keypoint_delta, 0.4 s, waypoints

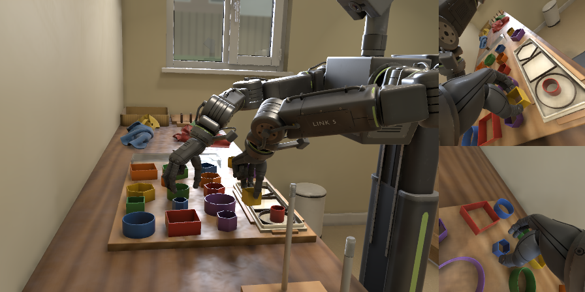R -74 302 858, 1 100 0, -85 0 -52, 47, tips 12 10 104, 20 69 106, 5 69 105, -8 34 56, -18 32 50. L 85 286 799, -1 100 -1, 32 -1 -95, 30, tips 13 -18 104, 20 -60 105, 5 -61 105, -9 -36 47, -18 -35 42. Base. Camera 388, 1 22 97, 100 -4 0

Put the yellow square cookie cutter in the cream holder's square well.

R492505501502500502494499498t500501500i500500500m500500500r500500500l500500500 L546507596492500514511499488t501489498i499506499m500505499r500500500l500500500 B500500500
